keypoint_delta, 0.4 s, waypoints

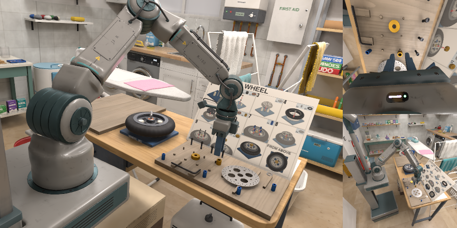R 206 411 787, -1 100 0, 43 0 90, 28. Base. Camera 482, 4 35 94, 99 -10 0

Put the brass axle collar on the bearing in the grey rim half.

R505509495500499501503499500 B500500500
